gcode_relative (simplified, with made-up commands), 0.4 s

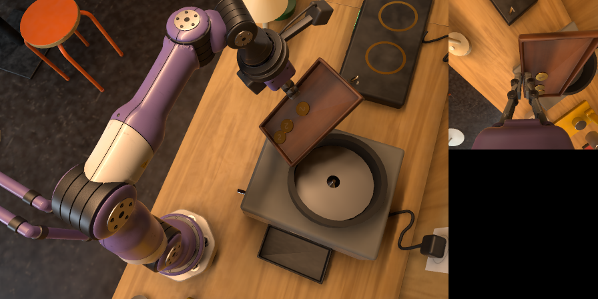R 318 -125 245, 21 -29 -93, -58 -81 12, 4. Camera 62 -181 730, 23 24 -94, 37 -92 -14

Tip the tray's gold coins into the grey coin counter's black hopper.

G91 G1 X-8.6 Y-49.3 Z24.8 A-7.0 B-8.9 C-10.4 S0.0
